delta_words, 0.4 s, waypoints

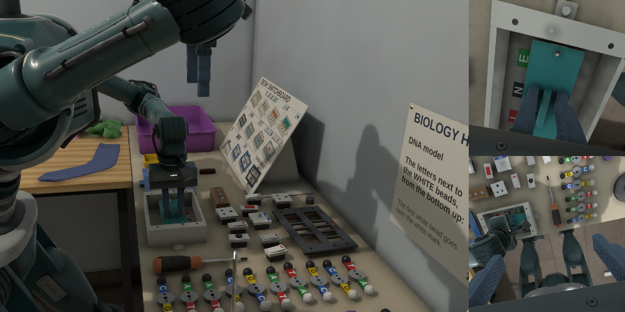R -63 173 844, 0 100 0, 24 0 -97, 110. L -130 518 981, 0 100 1, -97 1 -24, 22. Base. Camera 562, 1 35 94, 100 -4 0

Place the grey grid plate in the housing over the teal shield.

R right 0 L left 1 up 87 away 1 tipaway 0 B500500500
